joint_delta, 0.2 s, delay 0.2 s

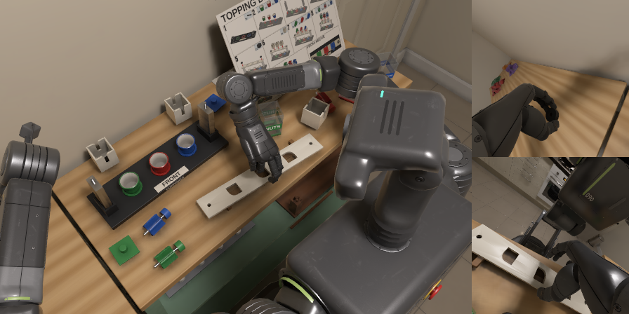R joints 87 25 -80 94 120 -105 -99, 366 -74 61, -1 0 -100, -100 10 0, 67, tips 15 7 125, 23 89 126, 6 89 125, -10 40 65, -21 39 59. L joints 131 63 -112 98 69 -101 89, 497 449 202, -4 2 -100, -46 -89 0, 20, tips 14 -28 124, 24 -63 125, 5 -64 125, -10 -43 56, -22 -41 51. Torso joints 230. Base. Camera -15 331 905, 43 -36 -83, -65 -76 -1

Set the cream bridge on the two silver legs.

R505502484500501513492507t500495499i500502500m500502500r500500501l500500500 L502500501500501498499485t503473490i497514495m501513494r500500500l500500500 T498 B500500500
